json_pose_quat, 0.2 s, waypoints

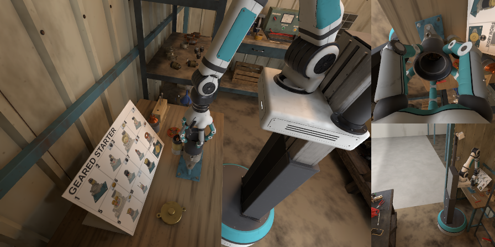R 371 196 978, -1 1 -100, 47 -88 -1, 74, tips 0 -46 146, 43 -13 146, 26 36 146, -26 36 146, -44 -14 146. Camera 325 665 1498, 14 -70 -70, -96 -27 8
{"arm": {"position": [0.371, 0.196, 0.978], "rotation": [0.004, -0.971, -0.240, 0.003], "gripper": 0.074, "thumb": [0.000, -0.046, 0.146], "index": [0.043, -0.013, 0.146], "middle": [0.026, 0.036, 0.146], "ring": [-0.026, 0.036, 0.146], "little": [-0.044, -0.014, 0.146]}}

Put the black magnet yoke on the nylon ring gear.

{"arm": {"gripper": 0.059, "thumb": [0.000, -0.020, 0.137], "index": [0.007, -0.003, 0.130], "middle": [0.005, 0.007, 0.130], "ring": [-0.004, 0.007, 0.131], "little": [-0.008, -0.003, 0.131]}}
